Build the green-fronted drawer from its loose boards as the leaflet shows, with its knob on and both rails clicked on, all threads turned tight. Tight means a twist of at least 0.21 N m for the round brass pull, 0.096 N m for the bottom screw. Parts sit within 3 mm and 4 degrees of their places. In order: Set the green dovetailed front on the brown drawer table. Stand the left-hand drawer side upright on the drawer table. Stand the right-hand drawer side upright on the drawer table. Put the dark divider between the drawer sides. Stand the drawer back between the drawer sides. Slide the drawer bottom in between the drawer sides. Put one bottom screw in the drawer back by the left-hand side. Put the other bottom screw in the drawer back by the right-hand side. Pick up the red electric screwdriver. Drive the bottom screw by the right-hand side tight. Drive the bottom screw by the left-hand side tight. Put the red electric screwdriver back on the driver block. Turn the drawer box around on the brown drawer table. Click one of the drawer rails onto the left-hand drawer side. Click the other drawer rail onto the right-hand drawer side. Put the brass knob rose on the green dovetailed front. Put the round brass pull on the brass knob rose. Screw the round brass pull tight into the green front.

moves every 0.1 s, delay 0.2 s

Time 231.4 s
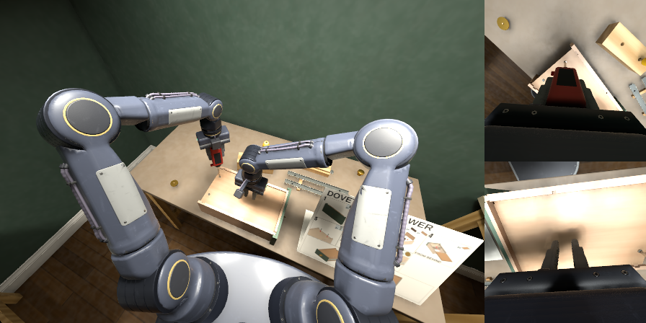C551 R510663337500600500409500542022e571563311 L475638369500600500593500536042e434548310

hold
hold
hold
L501504498499499500500
L501501498499496500500
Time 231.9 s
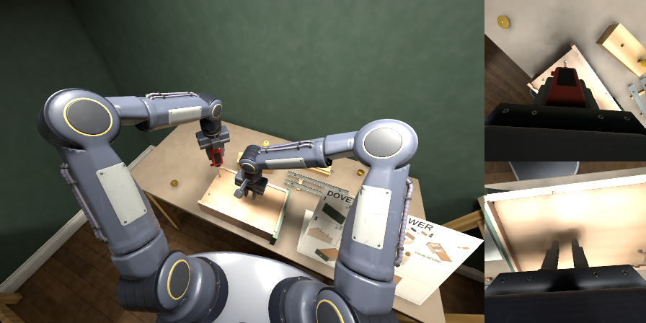C551 R510663337500600500409500542022e571563311 L475638369500600500593500538042e434548310

L500497497
L500491497500498499500
L500479498
L502470501500498500500
L512472510500491500500
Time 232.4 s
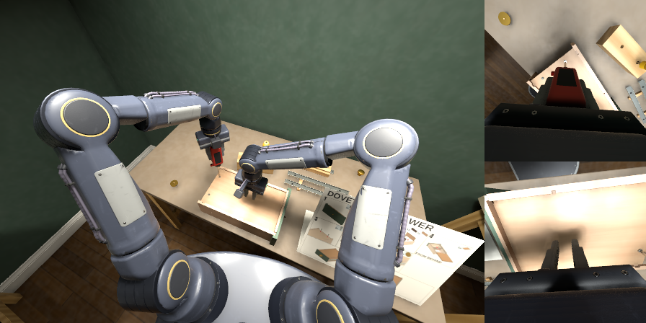C551 R510663337500600499409500542022e571563310 L475636368500600500591500541042e434547309

L522480519500483500500
L529491527500477500500
L532499531500474500500
L534503532500473500500
L534504531500473501500
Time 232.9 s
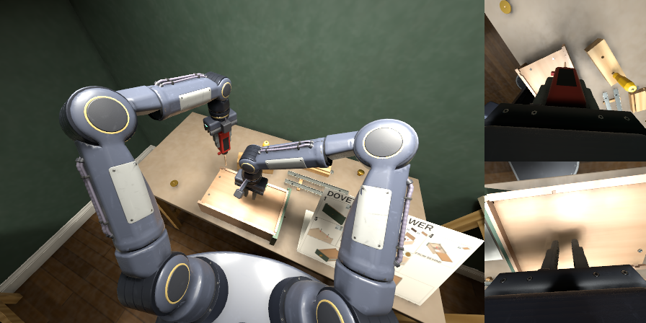C551 R510663337500600500409500542022e571563310 L485626377500600499577500564042e440548313

L533504531501473501500
L534504532501473500500
L533505532501473500500
L531507529501475500500
L520512518501484500500
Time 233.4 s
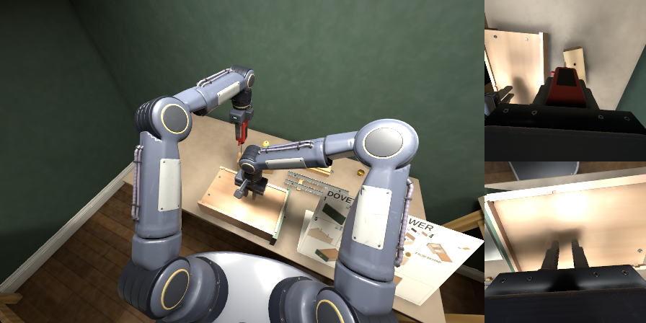C551 R509663337500600500409500542022e570563310 L502629395500600499536501593042e459561327

L507514507501494500500
L500509501
hold
hold
hold
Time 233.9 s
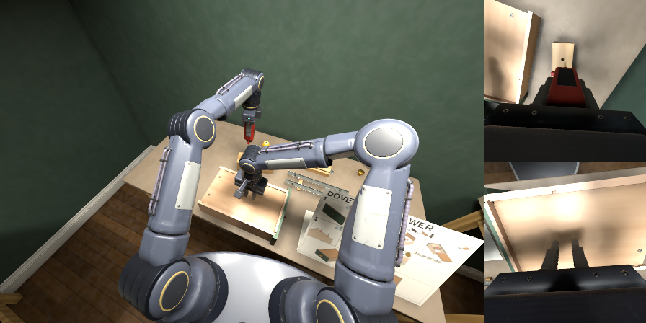C551 R509663337500600500409500542022e570563310 L509635402500600500517500599042e471572333

hold
hold
L499498498
hold
L499498498
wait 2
L499505495
L499511491500499500500
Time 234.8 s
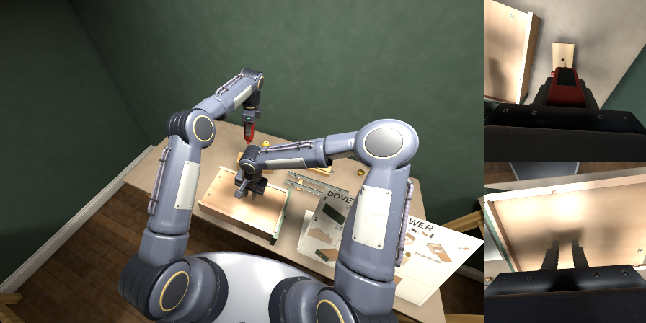C551 R509663337500600500409500542022e570563310 L509635402500600500517500599042e470572333

L499513492
L500510495
L500510497
L499508498
L499505499
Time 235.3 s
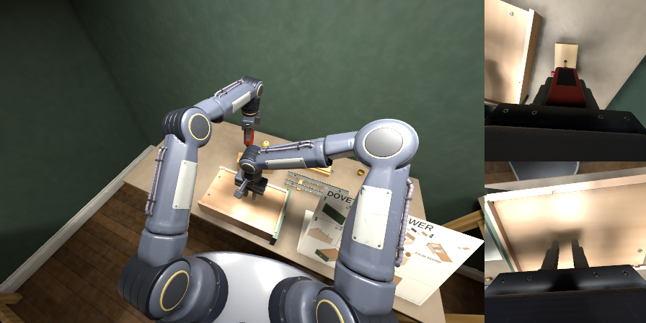C551 R509663337500600500409500542022e570563310 L509641399500600500516500599042e468571333

hold
hold
hold
L500508498
L500518498
L500524499
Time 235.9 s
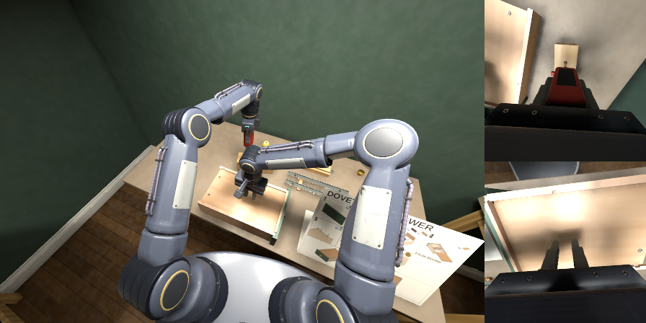C551 R509663337500600500409500542022e570563310 L509643399500600500516500599042e468571333

L500522499
L500517498
L500512498
L500508498
L500505499
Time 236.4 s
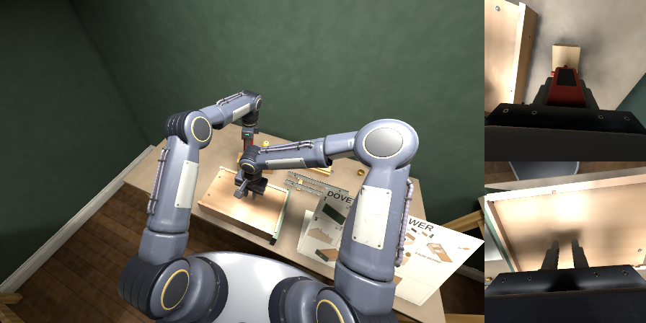C551 R509663337500600500409500542022e570563310 L509654399500600500516500599042e468575335

L500502499
hold
L500499498
hold
L500500498500500499524
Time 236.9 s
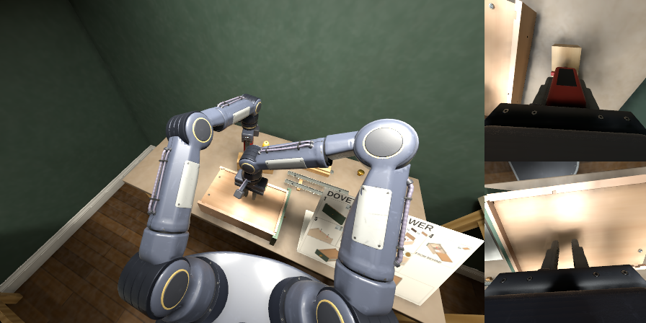C551 R509663337500600500409500542022e570563310 L509657399500600500516500599042e468576336

hold
hold
hold
hold
hold
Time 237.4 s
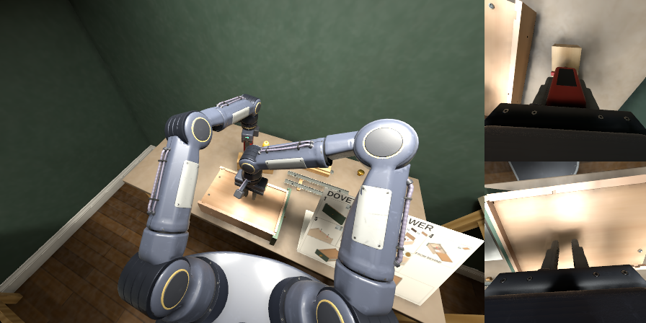C551 R509663337500600500409500542022e571563310 L509657399500600500516500599046e468576336

hold
hold
hold
R501498503501493500506 L500486499
R501497508501485500500 L500472499
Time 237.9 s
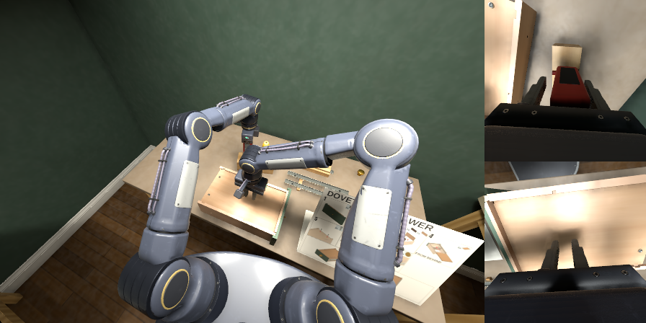C551 R509663337500600500409500542022e570563310 L509657399501600500516500599066e468576336

R502496512500478500500 L500459499
R502495515500474500500 L498454497500500501462
R503494516500472500500e508514507 L488455492500501501500
R502494516500471500500 L475461483500502500500
R502495516500471500500 L460471474500503500500
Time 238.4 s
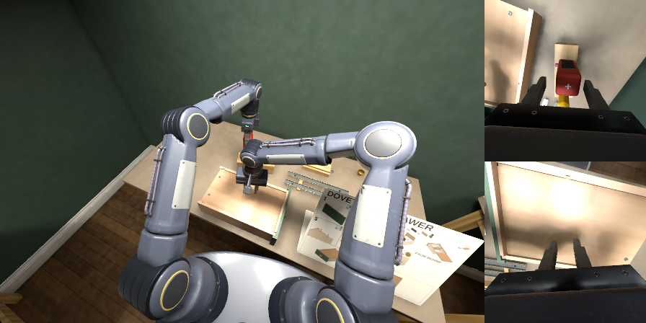C551 R510661343500600500400500508028e572566311 L508640399500600500516500599066e468570333

R501495516501472500500 L453482466500503500500
R502495516501472500500 L456490456499504500500
R503494517500471500500 L463494448499505500500
R503494516500471500500e502513507 L476499441499505500500
R503495516500471500500e502514507 L486504437500505500500
